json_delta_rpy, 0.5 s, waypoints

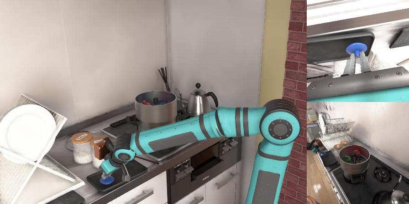R 628 49 902, 59 -16 -79, 26 97 0, 14. Camera -153 1051 1711, 44 -82 -37, -89 -46 -5

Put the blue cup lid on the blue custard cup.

{"arm": {"position": {"x": -0.3, "y": -18.4, "z": 121.6}, "rotation": {"roll": 0.0, "pitch": -0.1, "yaw": 0.0}, "grip": 0.00}}
